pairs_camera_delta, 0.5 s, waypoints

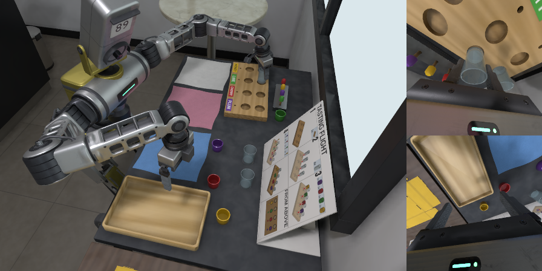R -71 100 823, -1 68 73, 43 -66 62, 110. L 294 -299 1394, 21 59 78, -30 -72 63, 47. Base. Camera 1665, 1 -68 -73

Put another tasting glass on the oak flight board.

R: position x=+0 y=+0 z=+0 | L: position x=+0 y=+8 z=+9 grip=-4 | base forward=+0 left=+0 turn_left=+0.0
